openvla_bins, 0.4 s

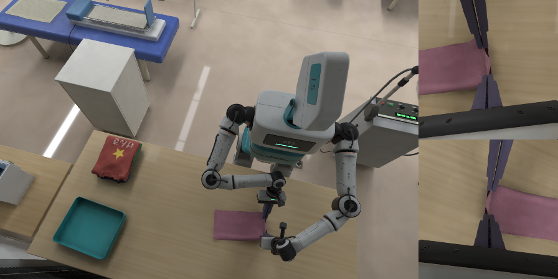R 284 392 1227, -9 82 57, -100 -7 -6, 3. L 281 478 1185, -7 17 98, 100 7 6, 2. Base. Camera 2100, 2 -46 -89

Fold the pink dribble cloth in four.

126 126 124 128 128 128 0 126 126 124 128 128 128 0 128 128 128
